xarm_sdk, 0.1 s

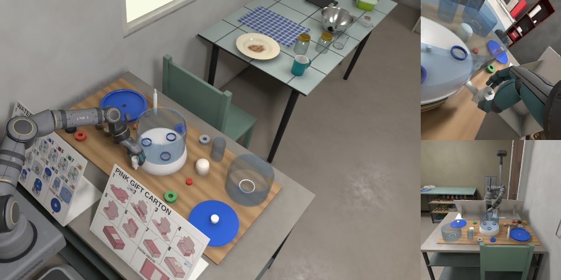R 574 -6 116, 0 1 -100, 5 -100 -1, 37, tips 12 14 104, 21 63 105, 6 65 106. Base. Camera -45 -706 1317, 57 34 -75, 62 -78 11
arm.set_servo_cartesian([573.7, -6.3, 116.0, -179.4, 0.0, 2.9])
arm.set_gripper_position(395)
arm.move_thumb(12.4, 14.0, 104.3)
arm.move_index(20.7, 63.4, 104.9)
arm.move_middle(5.9, 64.8, 105.6)
base.move(0.0, 0.0, 0.0)

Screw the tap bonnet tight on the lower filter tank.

arm.set_servo_cartesian([572.8, -6.0, 116.7, -180.0, -0.1, 33.4])
arm.set_gripper_position(408)
arm.move_thumb(12.8, 13.1, 104.3)
arm.move_index(19.7, 64.1, 105.0)
arm.move_middle(5.9, 65.4, 105.5)
base.move(0.0, -0.1, 0.0)
